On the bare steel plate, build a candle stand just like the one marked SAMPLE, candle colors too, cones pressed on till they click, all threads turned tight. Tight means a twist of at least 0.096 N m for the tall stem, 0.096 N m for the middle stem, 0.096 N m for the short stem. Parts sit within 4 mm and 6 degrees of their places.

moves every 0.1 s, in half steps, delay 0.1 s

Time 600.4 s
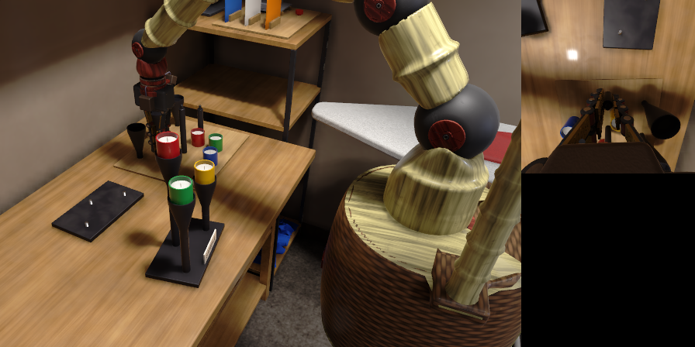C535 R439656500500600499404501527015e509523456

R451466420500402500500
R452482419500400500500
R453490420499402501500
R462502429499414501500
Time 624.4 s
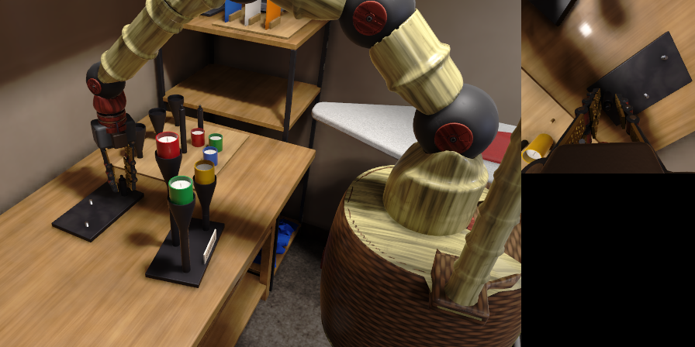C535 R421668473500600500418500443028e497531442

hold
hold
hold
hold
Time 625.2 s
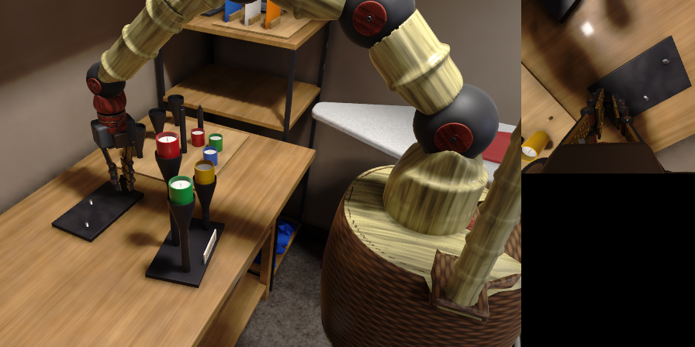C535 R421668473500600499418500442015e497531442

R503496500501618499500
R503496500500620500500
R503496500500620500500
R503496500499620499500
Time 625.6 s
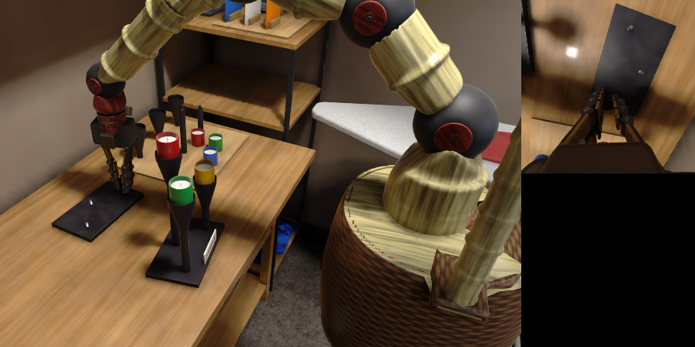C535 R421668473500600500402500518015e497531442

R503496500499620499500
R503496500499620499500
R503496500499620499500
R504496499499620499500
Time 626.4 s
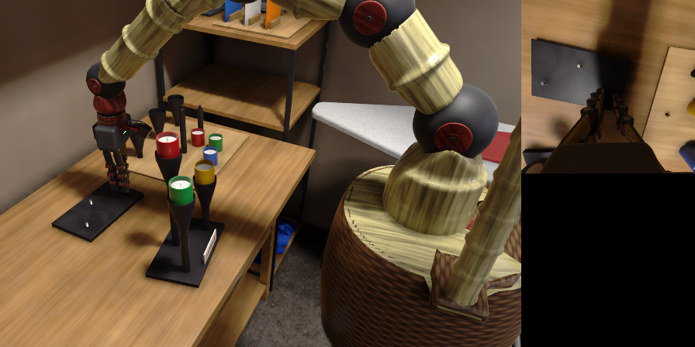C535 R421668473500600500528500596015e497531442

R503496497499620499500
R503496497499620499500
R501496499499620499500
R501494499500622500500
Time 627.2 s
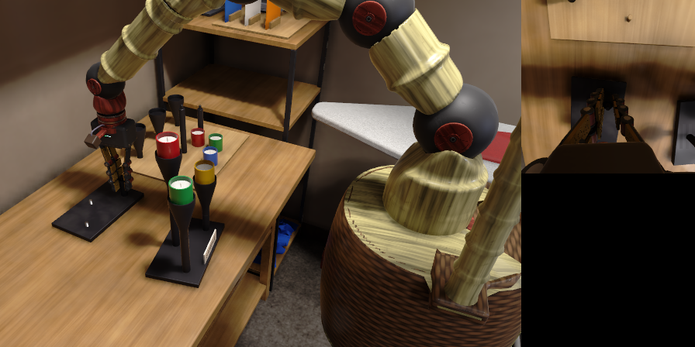C535 R421668473501600500593499464015e497532442

R501494499500620500500
R501494499500620500500
R501494499500620500500
R500494500500614500513
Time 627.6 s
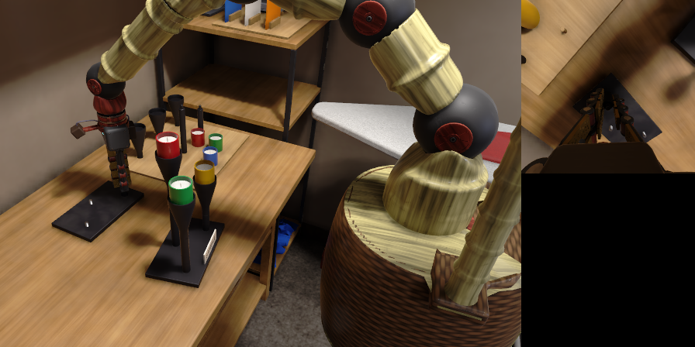C535 R421668473500600500536500407015e497531442

R500494500500580500500
R501494501500542500500
R501494501500514500500
R503496500
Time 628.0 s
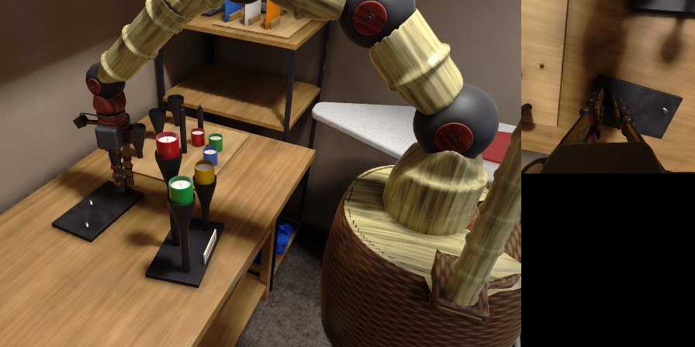C535 R421668473500600500488500401020e497531442

hold
hold
hold
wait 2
R503496500500454500500
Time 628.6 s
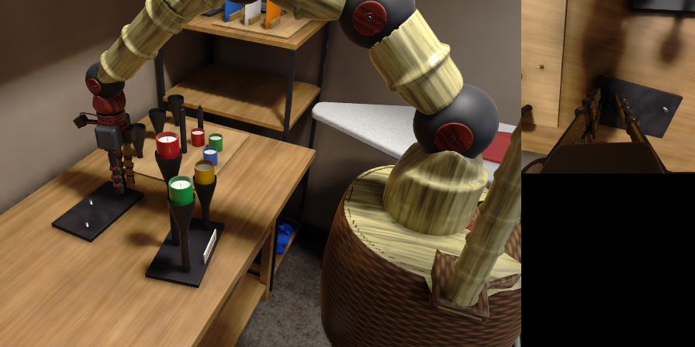C535 R421668473501600500488500401028e497532442

R503496500500408500500
R503496500499382501500
R503496500499380501500
R503496500499380501500
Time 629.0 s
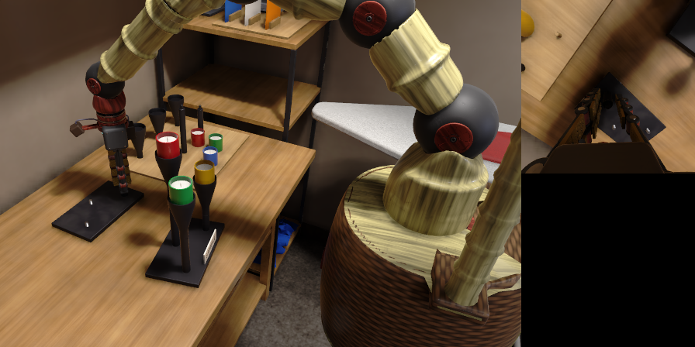C535 R421668473500600500546499411028e497531442

R501496501500380500500
R501498501500380500500
R503498500500380500500
R503498500499380501500
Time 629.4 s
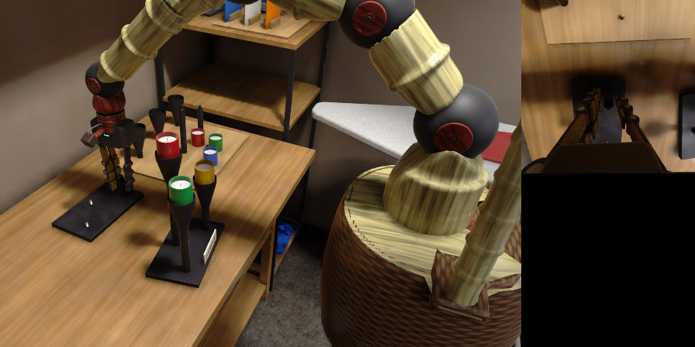C535 R421668473501600500597499475028e497532442

R503496500499380501500
R503496500500380503500
R503496500501380501500
R503496500500380500500
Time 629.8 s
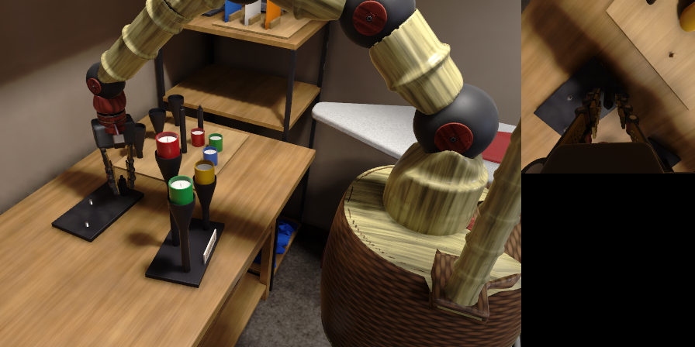C535 R421668473500600500578500563028e497531442

R501496501500380500500
R501496501500382500500
R503496500500382500500
R503496500500380500500
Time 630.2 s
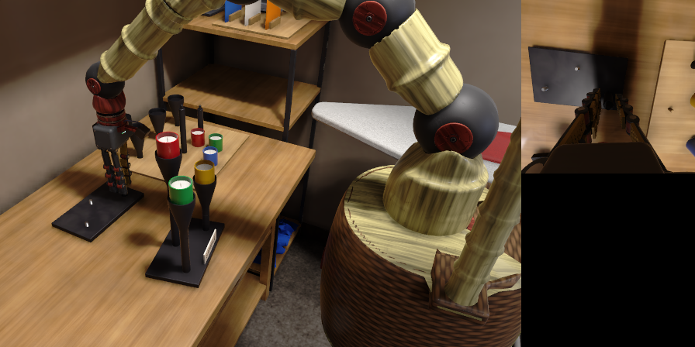C535 R421668473501600500517500599028e497532442

R503498500499380501500
R503498500499380501500
R503496500500380503500
R503496500501380501500
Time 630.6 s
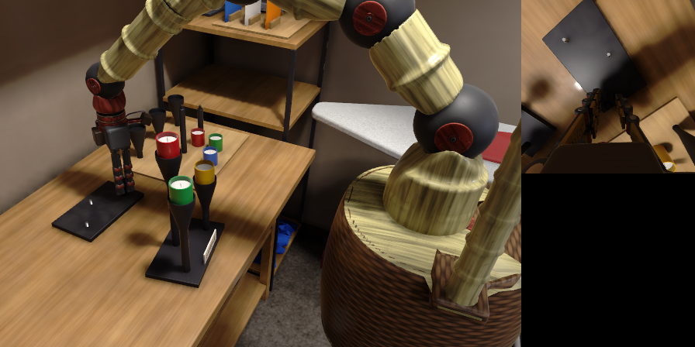C535 R421668473501600499431501572028e497532442

R503496500501380501500
R503496500500380500500
R501496501500386500479
R501496501500420500500
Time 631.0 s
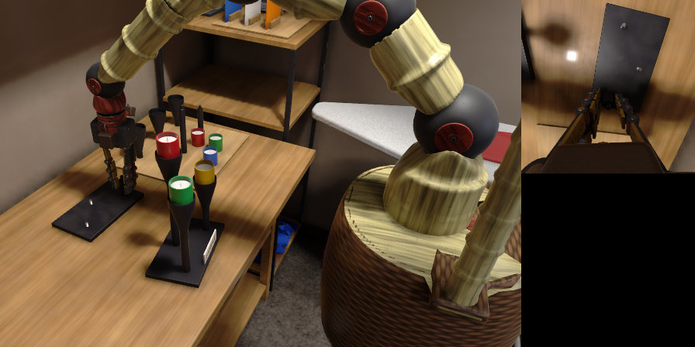C535 R421668473501600500400501508028e497532442

R503498500500460500500
R503496500499486501500
hold
R503496500500500500500
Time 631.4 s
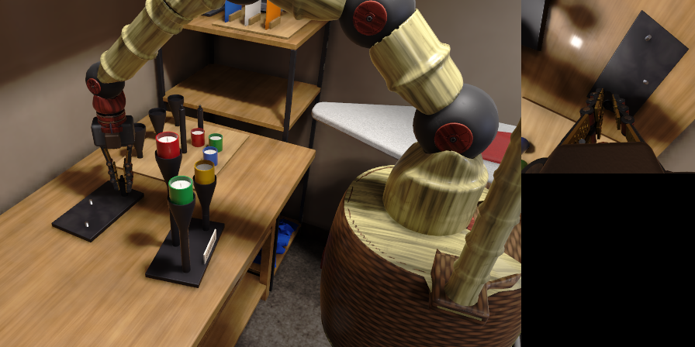C535 R421668473500600499402500480016e497532442

hold
hold
hold
hold
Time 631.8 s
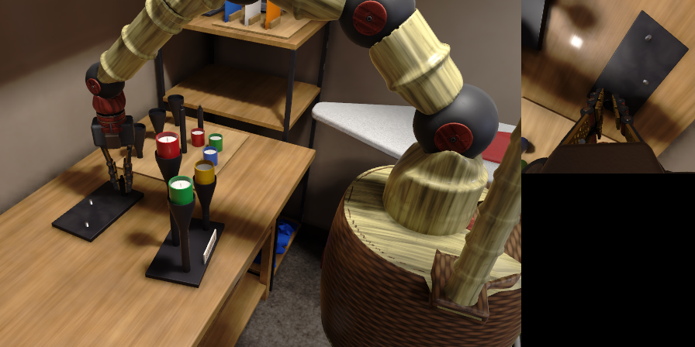C535 R421668473501600500402501480015e497532442

R503496500500542500500
R503496500500586500500
R503496500500610500500
R503496500500612500500
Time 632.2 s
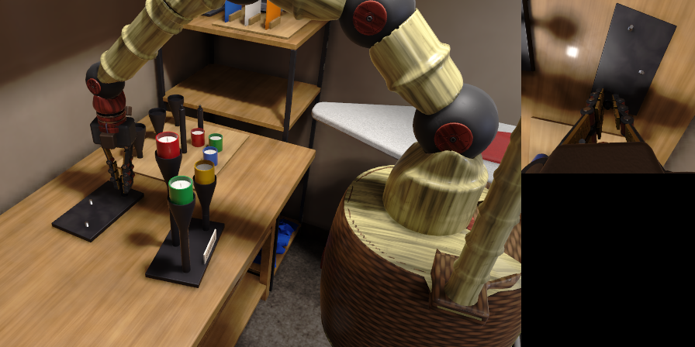C535 R421668473500600500401501517015e497532442

R504496499500612500500
R504496499500610500500
R503496500500610500500
R503496500500612500500
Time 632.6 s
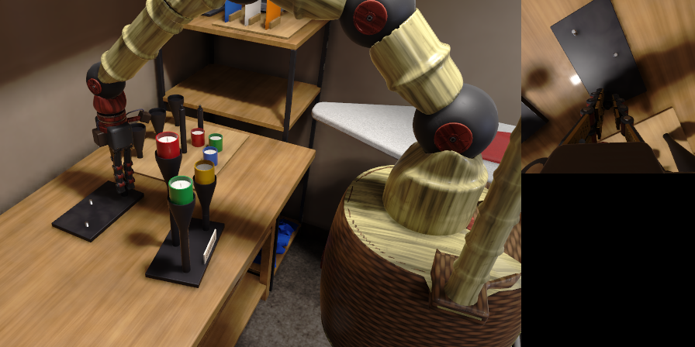C535 R421668473500600500441500581015e497532442

R501496499499612499500
R501496499499610499500
R501496499500610500500
R501494499500612500500
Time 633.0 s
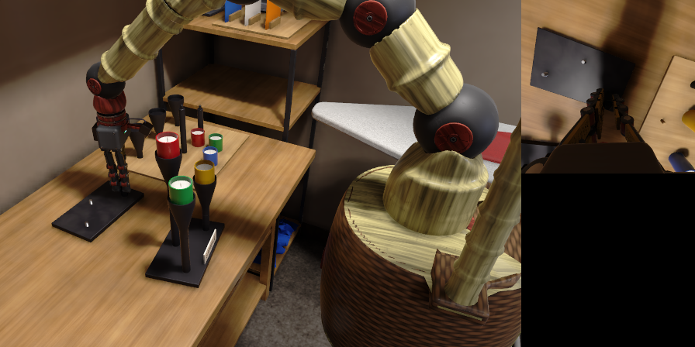C535 R421668473500600500513500599015e497532442

R501494499500612500500
R501494499500612500500
R501494499500612500500
R501494499500612500500
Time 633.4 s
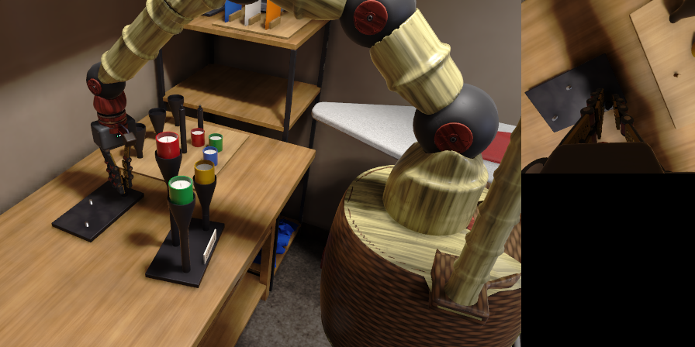C535 R421668473500600500579500561015e497532442

R501494499499610499500
R501494499499610499500
R501494499500612500500
R501494501500614500500
